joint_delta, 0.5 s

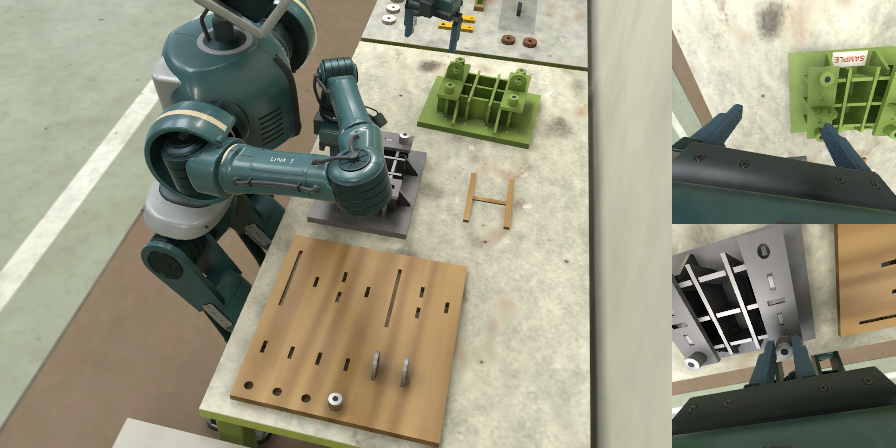R joints 103 14 -87 128 -77 87 114, 244 -2 970, 1 0 -100, 0 -100 0, 22. L joints 0 115 2 108 -66 84 -94, 360 440 1019, -1 1 -100, 93 -36 -1, 110. Torso joints 346. Base. Camera 500 -1037 1875, -17 68 -71, 97 25 0

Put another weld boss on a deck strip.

R490501488504488493502478 B500500500
